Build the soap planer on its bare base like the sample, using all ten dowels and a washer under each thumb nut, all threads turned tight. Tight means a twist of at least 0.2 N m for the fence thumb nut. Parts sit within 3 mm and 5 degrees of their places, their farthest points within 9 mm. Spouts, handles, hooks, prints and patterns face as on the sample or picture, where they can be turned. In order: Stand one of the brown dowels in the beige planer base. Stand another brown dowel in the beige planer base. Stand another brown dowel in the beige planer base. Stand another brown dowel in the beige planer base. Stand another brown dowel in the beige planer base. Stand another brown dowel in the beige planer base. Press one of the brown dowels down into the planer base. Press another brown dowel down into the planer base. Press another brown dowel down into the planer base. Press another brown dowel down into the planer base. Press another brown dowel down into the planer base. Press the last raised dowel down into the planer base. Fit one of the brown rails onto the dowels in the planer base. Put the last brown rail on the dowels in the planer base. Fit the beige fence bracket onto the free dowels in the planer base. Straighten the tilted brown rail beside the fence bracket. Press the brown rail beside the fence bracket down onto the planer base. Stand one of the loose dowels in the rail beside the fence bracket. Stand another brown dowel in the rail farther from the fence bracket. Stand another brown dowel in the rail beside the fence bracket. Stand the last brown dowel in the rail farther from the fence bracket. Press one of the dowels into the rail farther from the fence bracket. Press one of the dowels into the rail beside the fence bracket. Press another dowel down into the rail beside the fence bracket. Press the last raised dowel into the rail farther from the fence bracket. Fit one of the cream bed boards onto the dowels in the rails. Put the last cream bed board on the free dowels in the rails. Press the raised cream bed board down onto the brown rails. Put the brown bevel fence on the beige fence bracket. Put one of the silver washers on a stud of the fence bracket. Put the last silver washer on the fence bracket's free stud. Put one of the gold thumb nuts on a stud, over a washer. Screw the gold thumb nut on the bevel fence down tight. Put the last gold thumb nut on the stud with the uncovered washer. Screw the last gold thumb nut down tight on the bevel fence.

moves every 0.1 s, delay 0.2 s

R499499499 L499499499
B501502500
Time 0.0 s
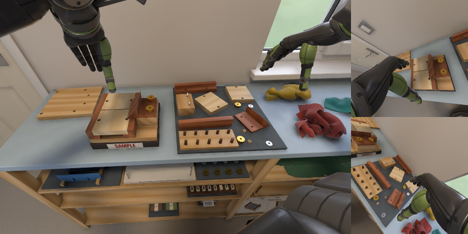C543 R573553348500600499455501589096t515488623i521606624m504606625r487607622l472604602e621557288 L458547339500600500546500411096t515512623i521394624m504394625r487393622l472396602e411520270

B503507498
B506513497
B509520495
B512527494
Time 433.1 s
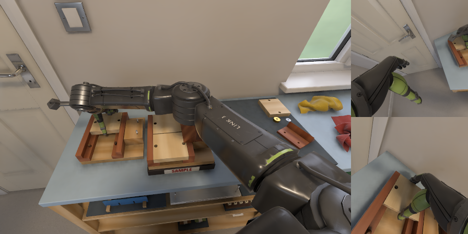C543 R431615365501600501488499599096t515489623i523602625m506602626r490543556l478542551e511561328 L376549294501600500545500411096t515512623i521394624m504394625r487393622l472396602e372539209

R502512500
R502513500
R502514499t501535504i500483503m500486500
R502513499
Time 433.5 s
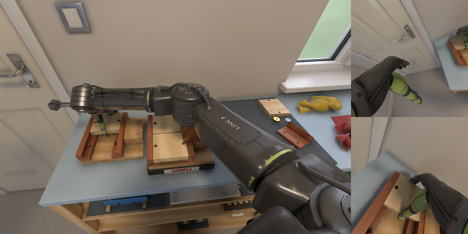C543 R431615366501600502488499599096t514489623i523602625m506602626r490543556l478542551e510562329 L376549295501600501546500411096t515512623i521394624m504394625r487393622l472396602e372539209

R502510499
R502507499
R502503499
R502501499
R502500499
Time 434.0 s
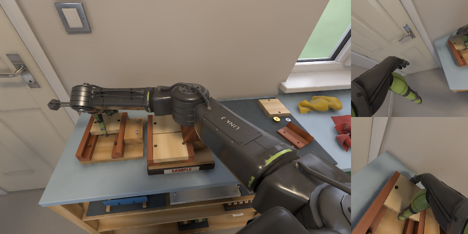C543 R431615365501600501488499599096t514490624i523602625m506602625r490543556l478542551e510561328 L376549294501600500545500411096t515512623i521394624m504394625r487393622l472396602e372539209

hold
hold
R502501500t500517504i500491502m500493501
Rt499500500i500499500m500499500
Rt500499500i500502500m500502500
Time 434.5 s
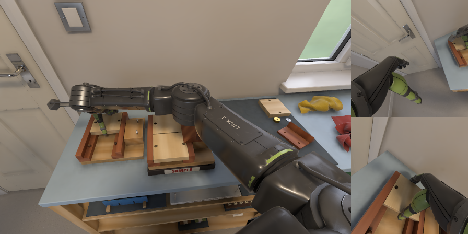C543 R431615365501600501488499599096t514490624i524603625m506602625r490543556l478542551e511561328 L376549294501600500545500411096t515512623i521394624m504394625r487393622l472396602e373539208

Ri500503500m500503500
Rt500501500
hold
hold
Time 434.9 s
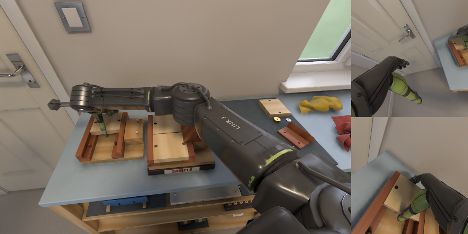C543 R431615365502600501488500599096t515487623i524606624m506605625r490543556l478542551e511561328 L376549294501600500545500411096t515512623i521394624m504394625r487393622l472396602e373539208

hold
hold
Rt500502501
hold
Ri499499500
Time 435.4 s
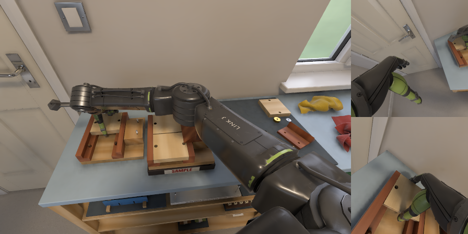C543 R431615365501600501488499599096t515487623i524606624m506605625r490543556l478542551e511561328 L376549294501600500545500411096t515512623i521394624m504394625r487393622l472396602e373539208

hold
R501493499
R502484499t499503501
R508477500500501500500
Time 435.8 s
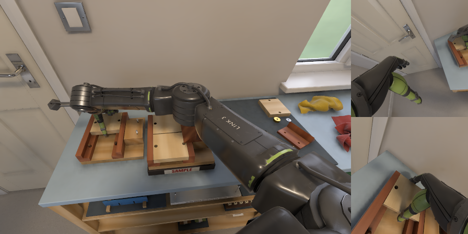C543 R431614365502600501488500599096t515487623i523605625m506605625r490543556l478542551e511561328 L376549294501600500545500411096t515512623i521394624m504394625r487393622l472396602e373539208

R518474501500504500500t500501500e511486507
R532477504500507500500t501499500i501506498m500501500r500498503l500498504e523485512
R544481507500510500500i501505499r500499503l500499503
R552486508500512500500r500498506l501498506
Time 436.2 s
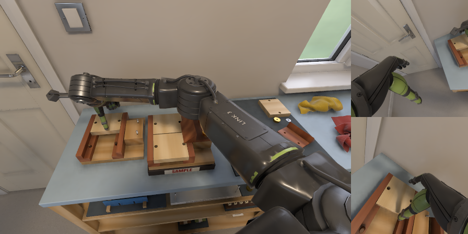C543 R438604366501600501493499600096t514489623i523602626m506606626r490543557l478541552e517555331 L376548294501600501546500411096t515512623i521394624m504394625r487393622l472396602e373539208

R553483508500513501500l500500503
R554487508500513500500r500500502l500500503
R553487508500513500500r500500502l500500502
R554489508499513500500r500500502e538495505
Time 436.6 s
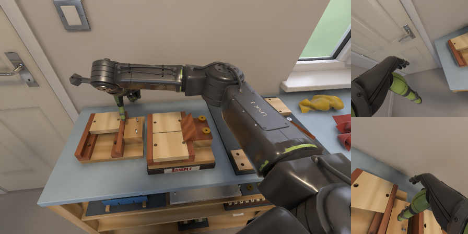C543 R463597370501600501514499599096t515488623i523606624m506606626r490541562l478540557e534552337 L376547294501600501545500411096t515512623i521394624m504394625r487393622l472396602e372539209

R555492508499513499500e537494502
R555495508500513499500r500500502l501500501e539496500
R554499507500513500500
R554497508500513500500
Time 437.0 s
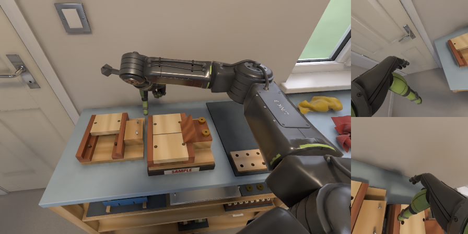C543 R483596373502600501531499595096t515488623i523606624m506606626r490541564l478540558e552552338 L376549294501600500545500411096t515512623i521394624m504394625r487393622l472396602e372539208

R555499508500513500500r500499501l500499501
R554500508500513500500
R554500508500513500500e535500491
R554500509500512499500e534499489
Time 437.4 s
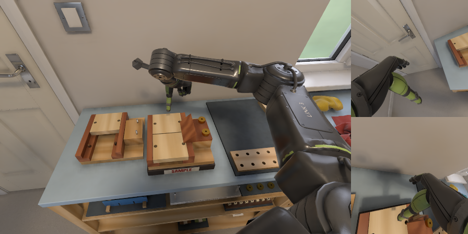C543 R506595377501600501549499587096t515488623i523606624m506606626r490540566l479539560e568553335 L376549294501600500545500411096t515512623i521394624m504394625r487393622l472396602e372539208

R554501508500513499500e532500489
R553503508499513500500e531501487
R553505508500513500500e530501485
R554507508500513500500
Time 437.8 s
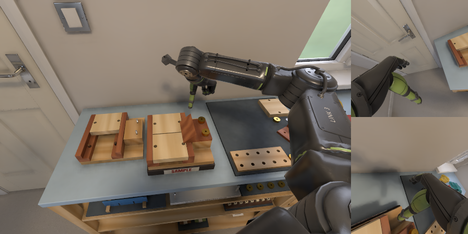C543 R529596381501600500565499576096t515488623i523606624m506606626r490540566l479539560e583553330 L376549294501600500546500411096t515512623i521394624m504394625r487393622l472396602e372539208

R553508507500512500500
R553508507500512500500
R553508508500513499500
R552508508500513499500
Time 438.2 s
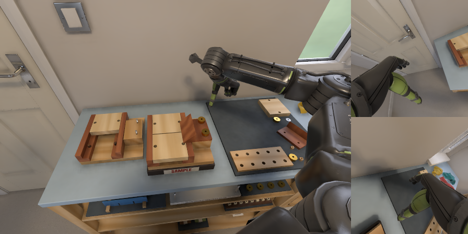C543 R552600384501600500578499563096t515488623i523606624m506606626r490540566l479539560e594554323 L376549294501600500545500411096t515512623i521394624m504394625r487393622l472396602e372539208

R552508508501513500500
R553508508501513500500
R553508507500513500500
R552508507500512499500e509498492
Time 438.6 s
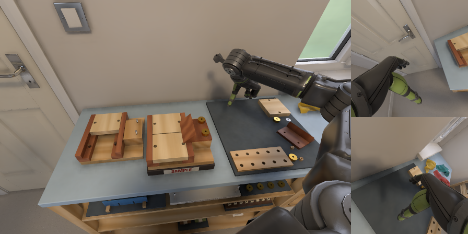C543 R575604388501600500589499546096t515488623i523606624m506606626r490540566l479539560e601555317 L376549294501600500545500411096t515512623i521394624m504394625r487393622l472396602e372539208

R552508507500512499500
R552507508501513500500
R552508508501513500500
R548507507501512499500
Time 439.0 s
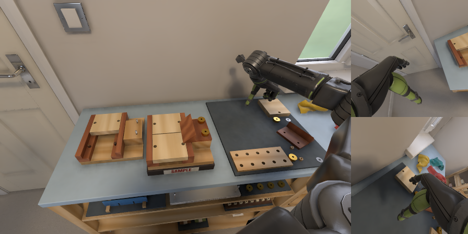C543 R598608392501600499596499529096t515488623i523606624m506606626r490540566l479539560e604555314 L375549294501600500545500411096t515512623i521394624m504394625r487393622l472396602e372539208

R543507506500511499500
R534508505500508499500
R523510504501505499500
R512509502501503500500
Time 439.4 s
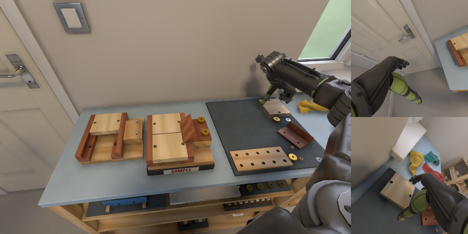C543 R617612395502600498599498513096t515488623i523606624m506606626r490540566l479539560e602557316 L375549294501600500545500411096t515512623i521394624m504394625r487393622l472396602e372539208

R504507500
R500503499
hold
hold
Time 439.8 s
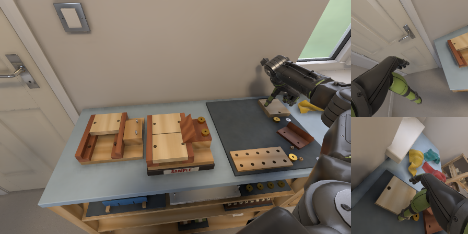C543 R620616396502600499599499510096t515488623i523606624m506606626r490540566l479539560e601558317 L376549294501600500545500411096t515512623i521394624m504394625r487393622l472396602e372539208

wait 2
R499499498
R498498498
hold
R499498499
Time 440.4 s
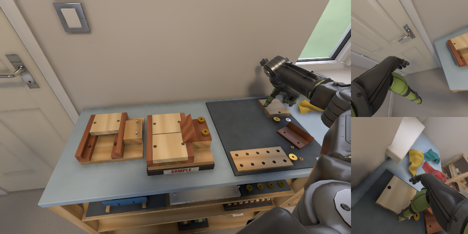C543 R620616396502600499599498510096t515488623i523606624m506606626r490540566l479539560e601558317 L375549294501600500545500411096t515512623i521394624m504394625r487393622l472396602e372539208

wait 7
R500500499500500499500
R500503500
R500506500
R499508499
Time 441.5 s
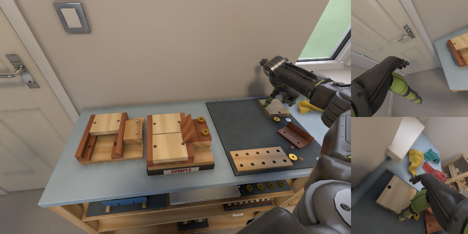C543 R620616396502600499599498510096t515488623i523606624m506606626r490540566l479539560e601559317 L375549294501600500546500411096t515512623i521394624m504394625r487393622l472396602e372539208

R499509499
R500508499
R500506499
R500503499
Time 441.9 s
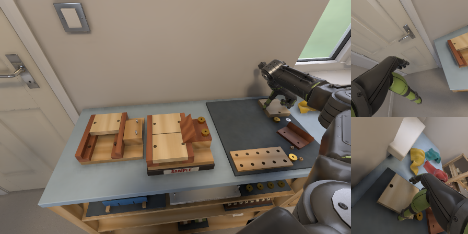C543 R620620396502600499599498510096t515488623i523606624m506606626r490540566l479539560e600560318 L376549294501600500545500411096t515512623i521394624m504394625r487393622l472396602e372539208

hold
hold
Ri500496502m500495500
hold
Ri500497501
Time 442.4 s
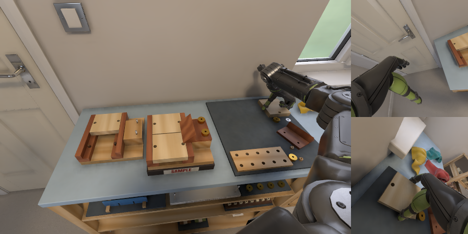C543 R620622396502600499599498510096t515488623i523606624m506606626r490540566l479539560e600560318 L376549294501600500545500411096t515512623i521394624m504394625r487393622l472396602e372539208

Rt500508502i500499500m500499500
Rt500520505i500495502m500494501r500500498l500501498
Rt501531505i500489503m500488501r500500497l501500497
Rt501532504i499487503m500486500r500500497l501501497
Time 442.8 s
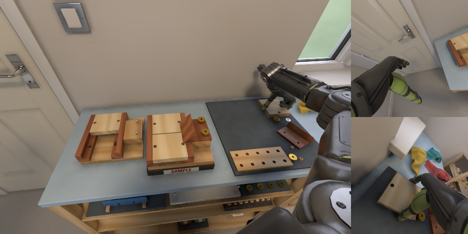C543 R620622396503600499599497510096t515488623i523604625m506602625r490540566l478539559e600560318 L375549294501600500546500411096t515512623i521394624m504394625r487393622l472396602e372539208

Rt501532504i499484504m500483500r500500497l501501497
Ri499483504r500500497
Rr500500497l500500498
Ri499484504r500500497l500500498
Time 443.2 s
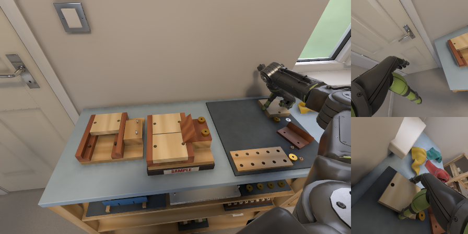C543 R620622396502600499599498510096t515490624i523604625m506602626r490540562l479540556e600560318 L375549294501600500545500411096t515512623i521394624m504394625r487393622l472396602e372539208

hold
R500496499r500501497l500501498
R499491498
R495484497500499500500
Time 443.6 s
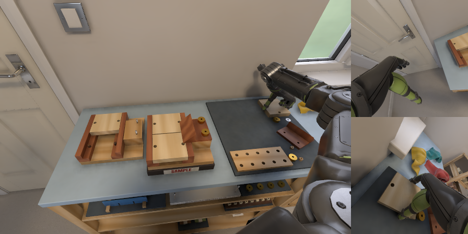C543 R620621396502600499599498510096t515490624i523604625m506602626r491540559l479540553e600560318 L375549294501600500545500411096t515512623i521394624m504394625r487393622l472396602e372539208

R489478495500497500500r499501499l500501498e507490495
R477476492501494500500
R466477488501492499500
R458479486500490499500t502532504r500502499
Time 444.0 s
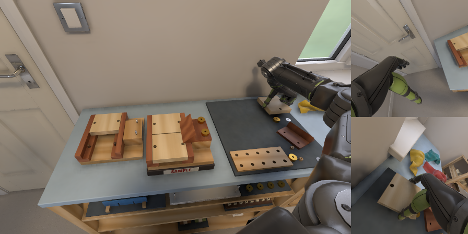C543 R615614394503600500599497515096t515490624i524603625m506602626r490541557l478542551e603557315 L375549294501600500545500411096t515512623i521394624m504394625r487393622l472396602e371539208

R453480485500489499500
R451481484500488500500
R450481483500487500500
R451482483500488500500
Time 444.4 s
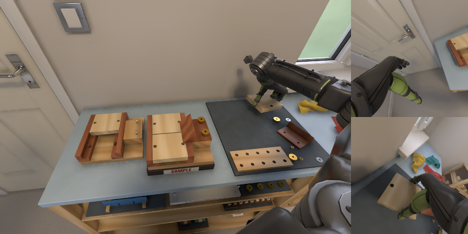C543 R595606389504600501595496531096t515490624i524603625m506602626r490543556l478542551e606555312 L375549294501600500545500411096t515512623i521394624m504394625r487393622l472396602e372539208

R451482484500488499500
R450482484500488499500e492495509
R450482484500488500500e490494511
R450483484500488500500e487496513
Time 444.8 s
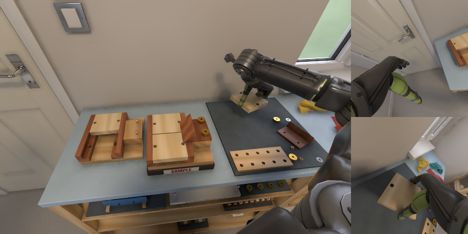C543 R574599382506600502588494548096t515490624i524603625m506602626r490543556l478542551e604554314 L376549294501600500545500411096t515512623i521394624m504394625r487393622l472396602e372539208

R451483483500487499500e484498515
R451482483500487500500e482496514
R452482484500488500500e479493516
R452482484500488500500e476489517
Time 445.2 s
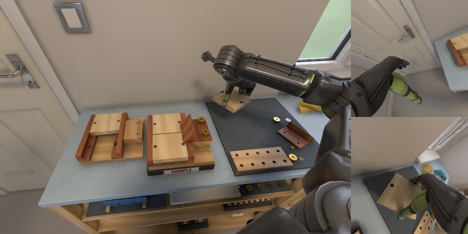C543 R553592375506600504577493563096t515490624i524603625m506602626r490543556l478542551e598553320 L376549294501600500545500411096t515512623i521394624m504394625r487393622l472396602e372539208

R451484483500488500500e475483516
R450486483501488500500e471480516
R450488484501488499500e468482516
R450492483500487500500e467478513
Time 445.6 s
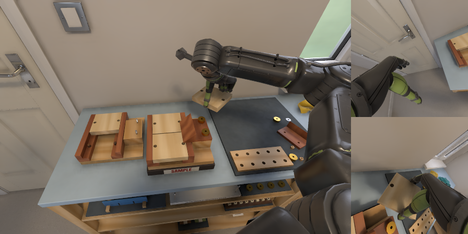C543 R529584367506600506563492577096t515490624i524603625m506602626r490543556l478542551e587546327 L376548294501600500545500411096t515512623i521394624m504394625r487393622l472396602e372539208

R450496483500487500500e465473510
R450497483501487500500e463470507
R449498483501487500500e460467504
R450501483501488500500e458470502
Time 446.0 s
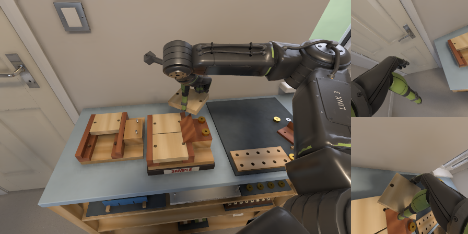C543 R510583361506600508549491587096t515490624i524603625m506602626r490543556l478542551e571535332 L376548294501600500545500411096t515512623i521394624m504394625r487393622l472396602e372539208

R451503484501488500500e458482502
R451507484501487500500e459495503
R451511484500487500500t500532504i499486503e459502503
R452513484501488501500e459505502
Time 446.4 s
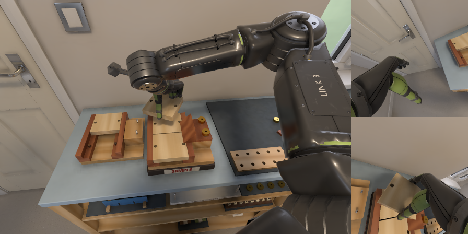C543 R488585354505599510531489594096t515490624i524603625m506602626r490543556l478542551e553526333 L376549294501600500546500411096t515512623i521394624m504394625r487393622l472396602e372539208

R453514484501488501500e459507500
R453514484501488500500e460508498
R453514484501487500500e461510496
R453515484501488501500e462515495
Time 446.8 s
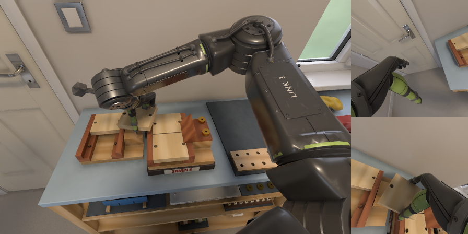C543 R466592348503599512514488598096t514489623i524602625m506601626r490543556l478542551e535529333 L376549294501600500545500411096t515512623i521394624m504394625r487393622l472396602e372539208

R454515485501488501500
R458514486501489501500
R463512487501490501500
R473513490501493501500
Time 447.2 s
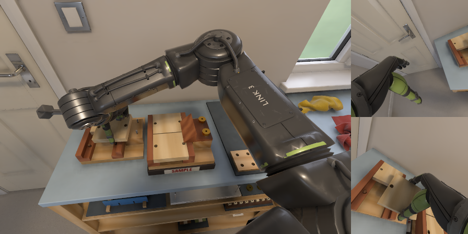C543 R446599341501599513496487599096t514489623i524602625m506601626r490543556l478542551e519535330 L376549294501600500545500411096t515512623i521394624m504394625r487393622l472396602e373539208

R483513494501495501500t502533504i499488503
R493510498
R499506499
R502503500
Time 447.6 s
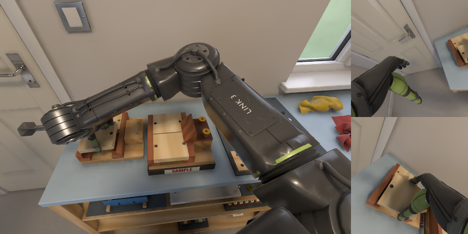C543 R437604338500599514488486598096t515489623i524603625m506601626r490543556l478542551e512539328 L376549294501600500545500411096t515512623i521394624m504394625r487393622l472396602e373539208

hold
hold
hold
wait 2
R503499500
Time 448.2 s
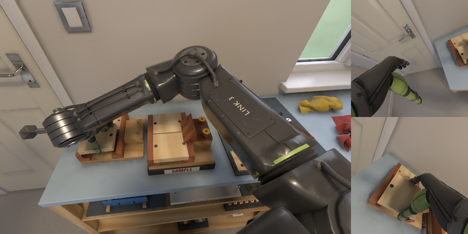C543 R437605338499599514488486598096t515489623i524603625m506601626r490543556l478542551e512540328 L376549294501600500545500411096t515512623i521394624m504394625r487393622l472396602e373539208

hold
hold
R502498500
hold
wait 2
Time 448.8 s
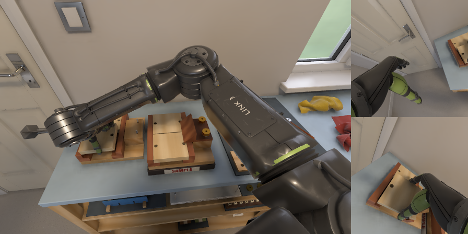C543 R438605339499599514489486598096t515489623i524603625m506601626r490543556l478542551e513540328 L376549294501600500545500411096t515512623i521394624m504394625r487393622l472396602e373539208

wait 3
R501498500500500498500
R501497501501500497500
R501499501501500498500
R501502500
R500503499
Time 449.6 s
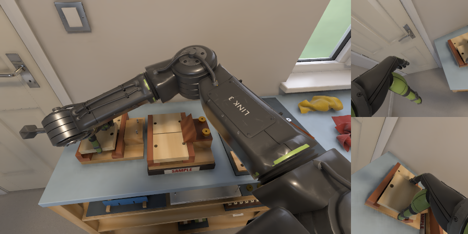C543 R438605339502599515488485598096t515489623i524603625m506601626r490543556l478542551e512540328 L376549294501600500545500411096t515512623i521394624m504394625r487393622l472396602e373539208

R499503499
R498502499
R499502499
R501501499500500503500e500499500
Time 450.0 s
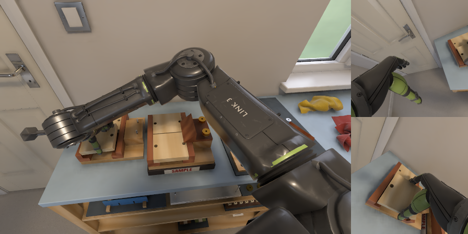C543 R437607339502599515488485598096t515489623i523603625m506601626r490543556l478542551e511541327 L376549294501600500545500411096t515512623i521394624m504394625r487393622l472396602e373539208

R503501499499500506500
R504501500499500507500
R504502500499500507500
R503502500
